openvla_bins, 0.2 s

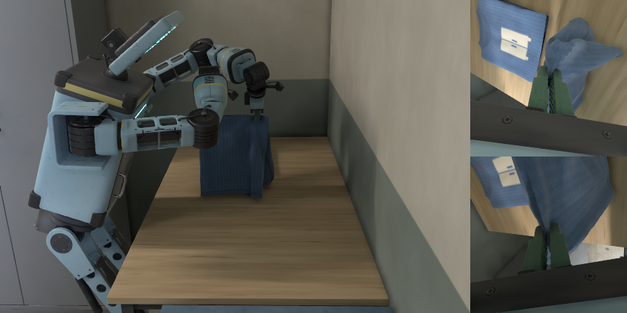R -80 -142 1927, 4 66 75, -2 75 -66, 6. L 83 -147 1921, 5 66 75, -3 75 -66, 5. Base. Camera 831, -3 -94 -34

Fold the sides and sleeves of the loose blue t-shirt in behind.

128 120 129 130 128 128 8 128 120 130 132 128 128 6 128 128 128
